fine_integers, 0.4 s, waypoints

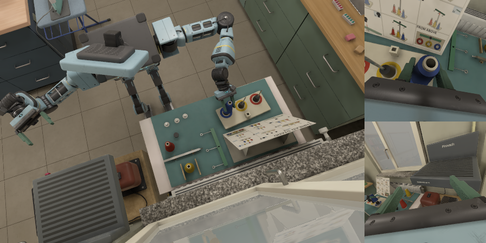R 418 -440 1218, 88 47 -7, 47 -88 -2, 110. L 521 451 899, 74 4 -67, 6 -100 0, 45. Base. Camera 858 123 2037, -30 4 -95, 35 94 -7
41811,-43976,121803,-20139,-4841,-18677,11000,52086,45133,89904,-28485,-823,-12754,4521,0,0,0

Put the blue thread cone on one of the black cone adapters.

41792,-43909,121754,-20132,-4835,-18668,11000,52086,45133,85904,-28561,-679,-12738,3522,-44,34,1
